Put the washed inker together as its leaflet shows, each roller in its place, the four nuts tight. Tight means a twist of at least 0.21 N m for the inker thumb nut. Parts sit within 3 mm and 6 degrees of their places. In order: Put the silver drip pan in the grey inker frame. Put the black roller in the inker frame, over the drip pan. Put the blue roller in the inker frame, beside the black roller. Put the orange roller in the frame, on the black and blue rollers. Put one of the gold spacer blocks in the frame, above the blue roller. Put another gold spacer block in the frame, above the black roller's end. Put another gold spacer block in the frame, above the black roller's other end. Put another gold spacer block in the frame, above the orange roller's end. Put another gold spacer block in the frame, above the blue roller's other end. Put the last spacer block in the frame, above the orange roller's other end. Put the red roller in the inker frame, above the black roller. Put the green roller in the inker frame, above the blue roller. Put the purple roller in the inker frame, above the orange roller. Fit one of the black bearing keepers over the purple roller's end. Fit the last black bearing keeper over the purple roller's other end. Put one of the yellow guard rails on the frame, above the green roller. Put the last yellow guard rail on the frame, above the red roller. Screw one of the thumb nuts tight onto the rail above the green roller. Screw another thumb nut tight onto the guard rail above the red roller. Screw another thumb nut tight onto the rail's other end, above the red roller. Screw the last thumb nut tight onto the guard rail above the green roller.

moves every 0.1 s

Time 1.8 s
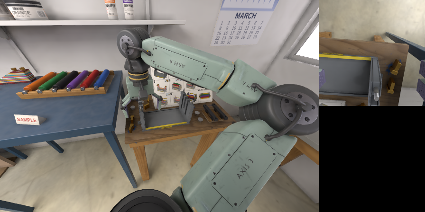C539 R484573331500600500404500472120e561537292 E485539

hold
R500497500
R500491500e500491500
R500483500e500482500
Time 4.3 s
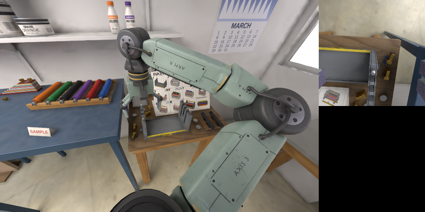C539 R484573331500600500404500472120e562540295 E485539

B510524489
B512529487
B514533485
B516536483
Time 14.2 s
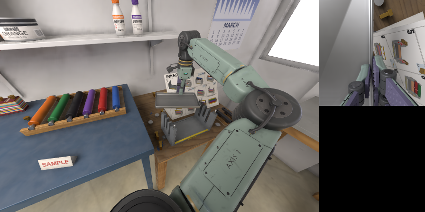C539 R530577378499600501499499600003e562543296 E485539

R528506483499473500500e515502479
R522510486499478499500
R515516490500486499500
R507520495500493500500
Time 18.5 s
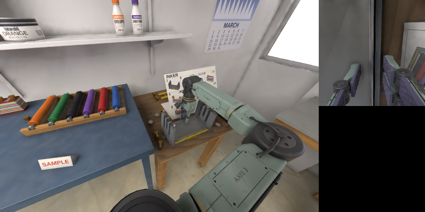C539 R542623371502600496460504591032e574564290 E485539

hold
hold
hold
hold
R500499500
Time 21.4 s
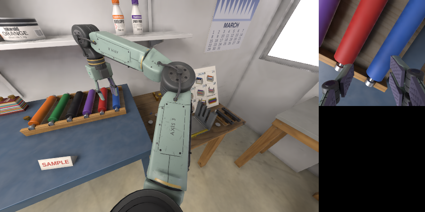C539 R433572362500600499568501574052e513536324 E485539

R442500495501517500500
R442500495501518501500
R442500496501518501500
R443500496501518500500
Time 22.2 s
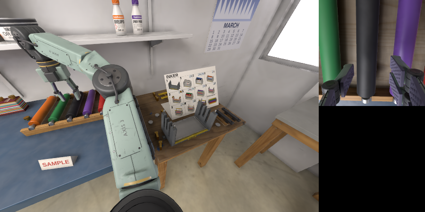C539 R389573358501600499593500536052e468538321 E485539

R489505501501503501500
hold
hold
hold
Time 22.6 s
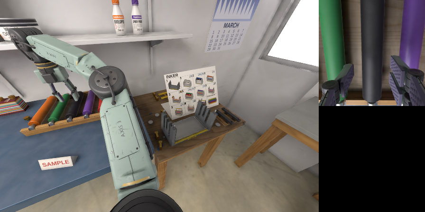C539 R387574358500600500594500534052e465538320 E485539

hold
R501507500
R501515500
R501523501
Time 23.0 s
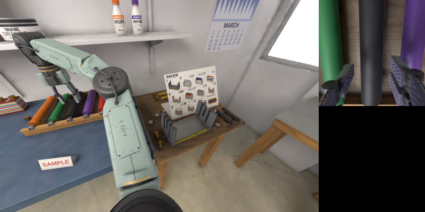C539 R387577358500600500594500534052e467539321 E485539

R500526500
R500522500
R500516500
R500508500
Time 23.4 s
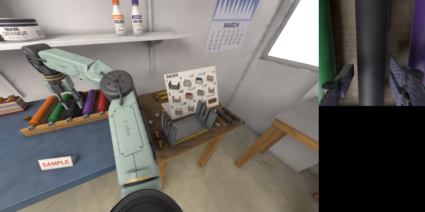C539 R387587358500600500594500534052e469543324 E485539

hold
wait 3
R500500500500500500460
R500500500500500500460
R500500500500500500460
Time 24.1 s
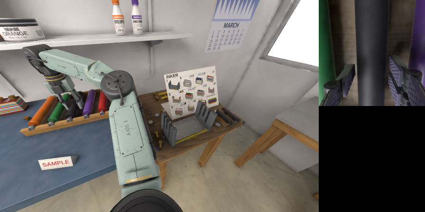C539 R387587358500600500594500534045e470543324 E485539

R500500500500500500460
R500500500500500500461
hold
R500494500
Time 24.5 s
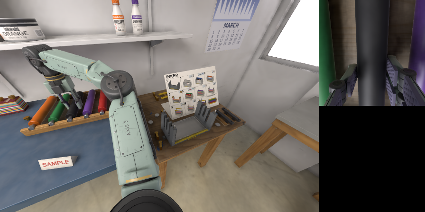C539 R387587358500600500594500534039e469543324 E485539

R500484500
R502471500500501500500
R506458499501502500500
R515460498501505500500
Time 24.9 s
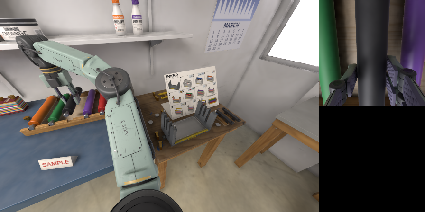C539 R389577358500600499594500533039e468539321 E485539

R528472497501508500500
R542487497500512500500
R554494495500515500500e559496510
R559497494500516500500
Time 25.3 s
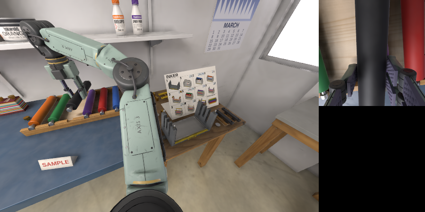C539 R405569357500600501599500517039e485534323 E485539

R562499494499517500500e564505505
R562499494499518500500e560506500
R564499495499518500500
R564499495499518499500
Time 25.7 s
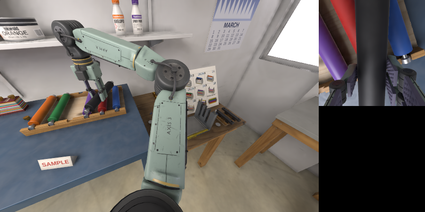C539 R431569355499600500600501491039e512535323 E485539

R564498494500518499500
R563499493500518499500
R563500494499518500500
R562502494499518500500
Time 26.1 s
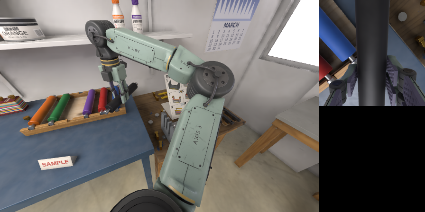C539 R458569352500600500594501465039e536533313 E485539

R563503494500518500500e547506471
R563504494500518499500
R563504495500518499500
R563504495500517500500
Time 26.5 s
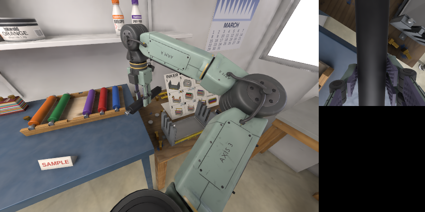C539 R484571350500600500581500442039e555536300 E485539

R563504494500517500500
R562504494500518499500
R562504494500518499500
R562503494500518499500
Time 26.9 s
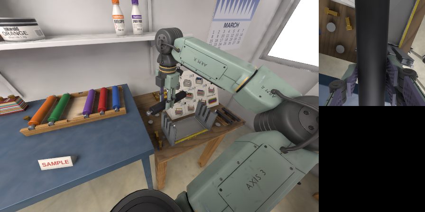C539 R511574348500600500563501423039e569540283 E485539

R560503494500517500500
R555505495500516499500
R544507496500513499500
R528514498500508499500e507504483
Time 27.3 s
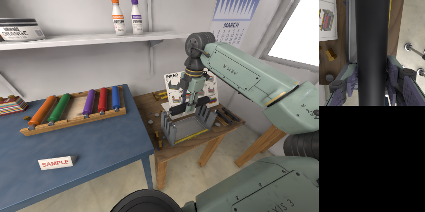C539 R534576346499600500544500410039e575543270 E485539

R515526499500504499500e507509490
R506531499e506511495
R501527500
R500517500500500500500
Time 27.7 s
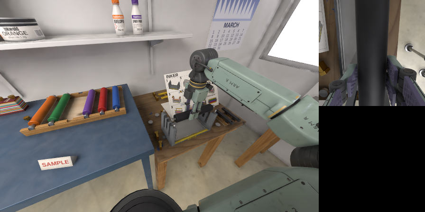C539 R538588346500600500541500409039e578547267 E485539

hold
hold
hold
hold
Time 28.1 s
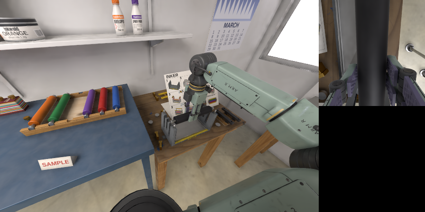C539 R538590346500600500541500409039e579548267 E485539

R499501499
R499503499501500499500
R500505500
R500505500
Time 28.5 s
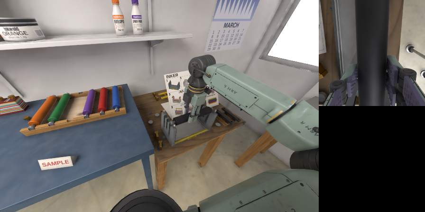C539 R538593346500600501541500409039e579549267 E485539

R500505500
R500504500
hold
hold
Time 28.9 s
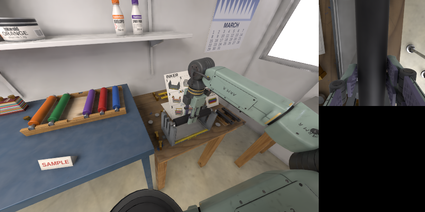C539 R538595346500600501541500409039e579550267 E485539

hold
R500507499
R500517499
R500525500
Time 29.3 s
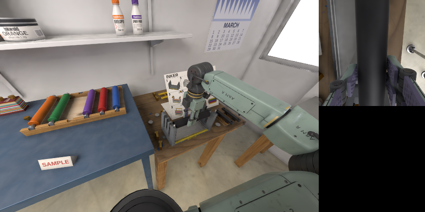C539 R538600346500600501541500409039e580551266 E485539

R500528500
R500530500
R501530500
R500524500
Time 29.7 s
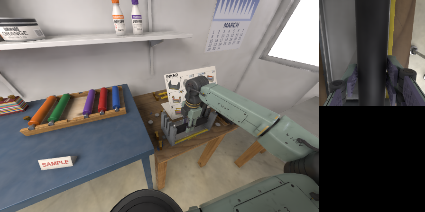C539 R538613346500600500541500409039e581557267 E485539

R500518499
R500508500
R500501500
hold
hold
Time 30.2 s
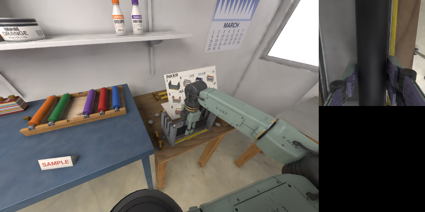C539 R538617346500600500541500409039e582560267 E485539

R500500500500500500511
hold
hold
hold
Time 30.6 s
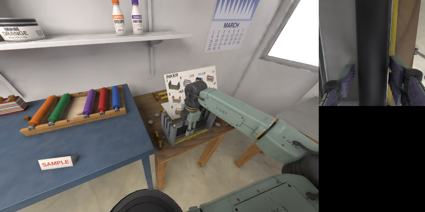C539 R538617346500600500541500409050e582560267 E485539

R500495500
R500485500
R499473500
R496463501500499500500e495485504
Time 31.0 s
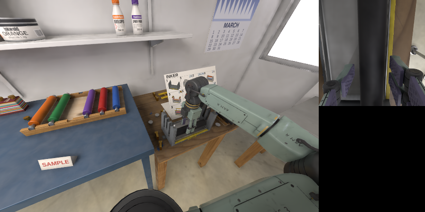C539 R538612346500600500541500409050e581556267 E485539

R488457504500495500500e492483511
R476457508500490500500
R467457512500486500500
R462456513499484500500
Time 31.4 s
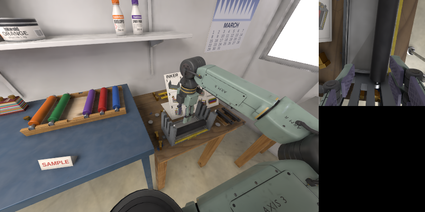C539 R529592349500600501552501415050e577548274 E485539

R461462513499483500500
R459470514500482500500
R455481515500481500500
R448489517500479500500
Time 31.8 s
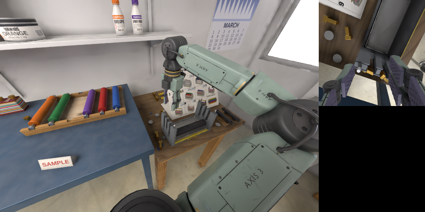C539 R511579355500600500573500432050e567541288 E485539

R444493519500477500500
R443494519500476501500
R444494519501476501500
R444494519501476500500
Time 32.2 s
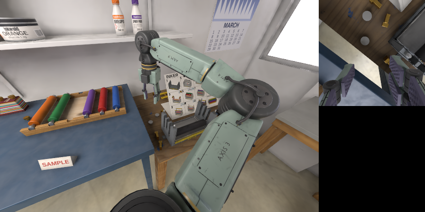C539 R487576362500600500592500461050e552540305 E485539

R443494519501476500500
R442494519500476500500
R442495520500476501500
R443496520501476501500
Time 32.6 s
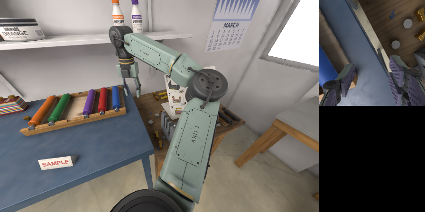C539 R462573370501600499600499496050e531540319 E485539

R444498519501476501500
R447499518501478500500
R457503515501482500500
R470506511501487501500
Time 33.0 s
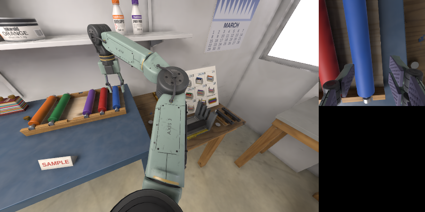C539 R440572377501600499596500528050e508541327 E485539

R485506507501493501500
R495504504
R499502501501499500500
hold
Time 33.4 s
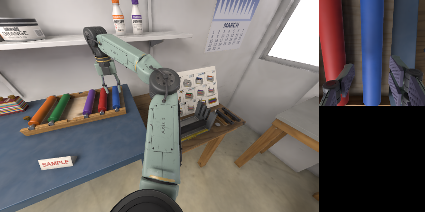C539 R436574379500600499594500534050e504542328 E485539

hold
hold
R500507501500501500503
R500514501
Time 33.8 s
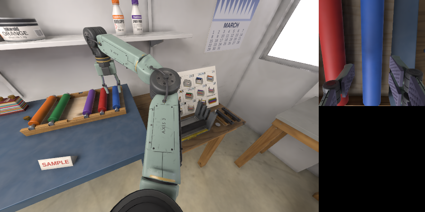C539 R436575379500600500594500534050e504543328 E485539

R501522500500500500500
R501525500
R501522500
R500515500
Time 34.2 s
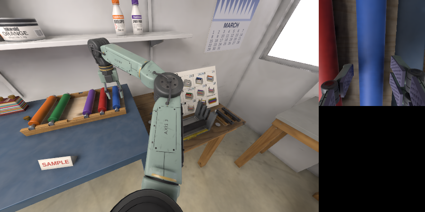C539 R436585379500600500594500534053e507547329 E485539

R500507500
hold
hold
hold
R500500500500500500460
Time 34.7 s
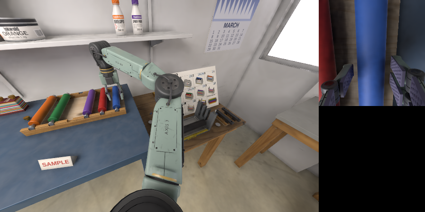C539 R436587379500600500594500534053e508548330 E485539

R500500500500500500460
R500500500500500500460
R500500500500500500460
R500500500500500500460
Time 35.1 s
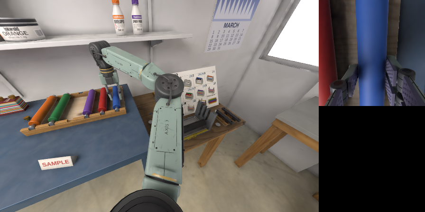C539 R436587379500600500594500534037e508548330 E485539

R500500500
hold
hold
R500495500
R500486500
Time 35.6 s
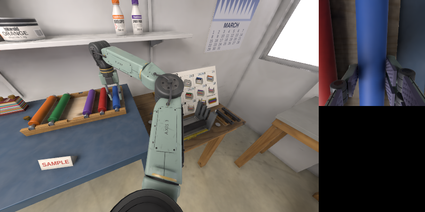C539 R436586379500600500594500534037e508548330 E485539

R501475499
R504468498501502500500
R513469497501506500500
R527476495500512500500e520492493
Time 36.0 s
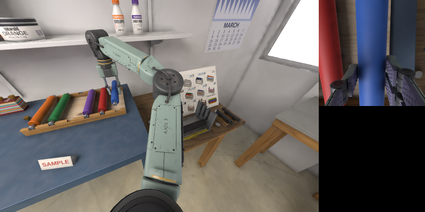C539 R438575378501600500595499530037e507542327 E485539

R540482493500517501500e535494490
R550486491500521500500
R556486489500524500500
R558485488499525500500
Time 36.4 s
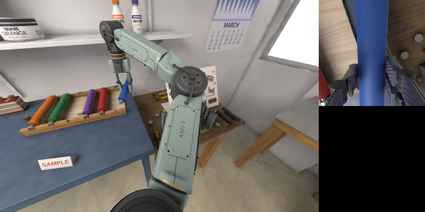C539 R458569375500600501600500500037e525539321 E485539

R556485489499524500500
R557485489500525500500
R557486489500525500500
R557486489499524500500
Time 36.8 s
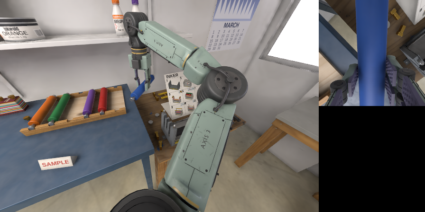C539 R482563370499600501593501464037e542535310 E485539

R554493490499523499500
R554504489500523499500
R553513489500523500500
R553517490500523500500
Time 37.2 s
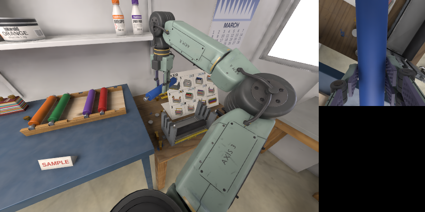C539 R505565366500600501576501435037e556535298 E485539

R553519490499523500500
R554520490500523500500e528517474
R548519490500520500500e524519478
R538519492500517499500e518514481
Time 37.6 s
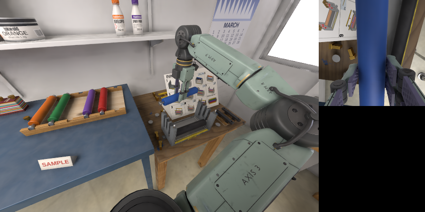C539 R527573362499600501551501414037e568541286 E485539

R526523495499512499500
R513530498
R504532499500502500500
R501525499
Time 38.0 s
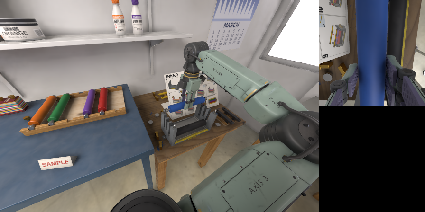C539 R535586361500600500540500409037e573547282 E485539

R500516499
hold
hold
R500498500
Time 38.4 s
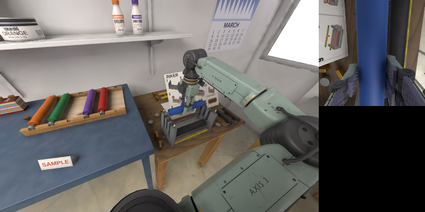C539 R535590361500600500540500408037e574549281 E485539

hold
R500500500
R500502500
R500504500
R500504500
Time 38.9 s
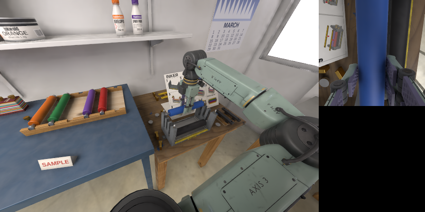C539 R535592361500600500540500408037e574550281 E485539

R500505499
R500505499
R500503500
hold
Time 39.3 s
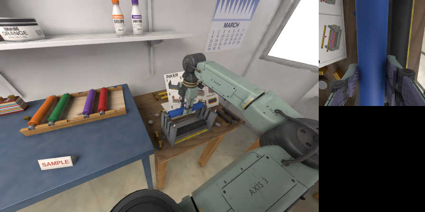C539 R535594361500600500540500408037e575551281 E485539

hold
hold
R500507500
R500517500
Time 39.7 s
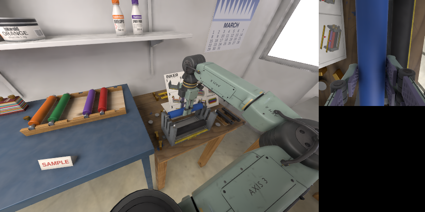C539 R535597361500600500540500408037e575552281 E485539

R500526500
R500529499
R500530499
R500530500
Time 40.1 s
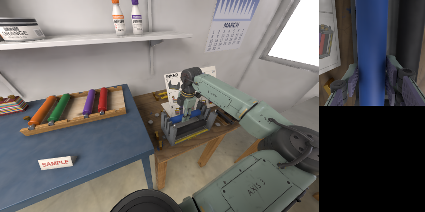C539 R535610361500600500540500408037e577557281 E485539

R500525500
R500517500
R500508500
hold
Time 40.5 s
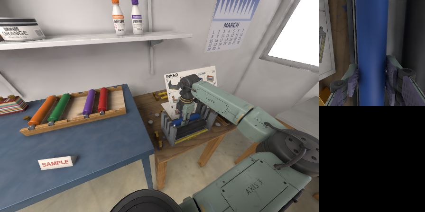C539 R535617361500600500540500408037e577561281 E485539

hold
R500500500500500500511
hold
hold
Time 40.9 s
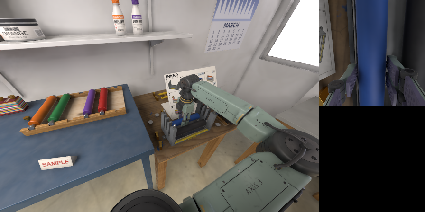C539 R535617361500600500540500408044e577561281 E485539

hold
R500499500
R500490499
R500480500
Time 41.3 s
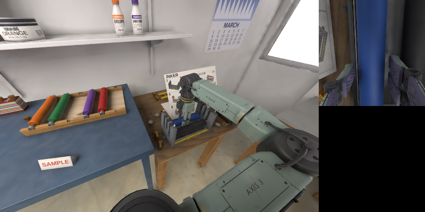C539 R535614361500600500540500408048e577560281 E485539

R498468500
R493459499500498500500
R482455499500495501500e492482506
R472455498501493501500e489482511
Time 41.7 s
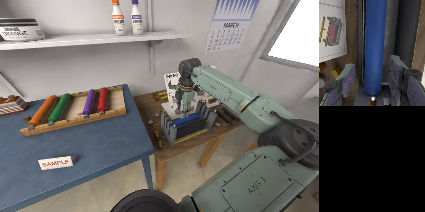C539 R531599360500600501543501410048e575553282 E485539

R465456498501492501500
R463458498501491501500
R460465498501490501500
R458477497501490501500
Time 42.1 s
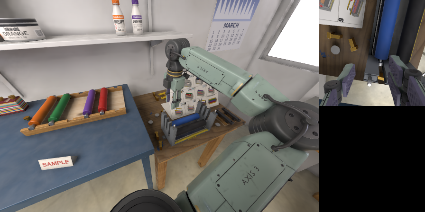C539 R513580359498600503556503417048e568544288 E485539

R451486497502488501500
R446492497502486502500
R441494497502485502500
R440495497502486502500
